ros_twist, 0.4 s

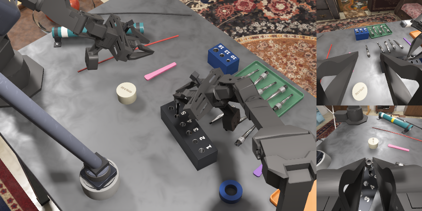R 263 -41 150, -15 80 -58, 98 18 0, 13. L 301 103 200, 65 -45 -61, -52 -85 6, 42. Camera -340 -557 1109, 44 44 -78, 67 -74 -3

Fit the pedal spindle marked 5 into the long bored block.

right_twist: {linear: {x: -0.001, y: 0.002, z: -0.054}, angular: {x: 0.03, y: -0.03, z: 0.02}}
right_gripper: {position: 0.009}
left_twist: {linear: {x: 0.000, y: 0.000, z: 0.000}, angular: {x: 0.00, y: 0.00, z: 0.00}}
left_gripper: {position: 0.041}
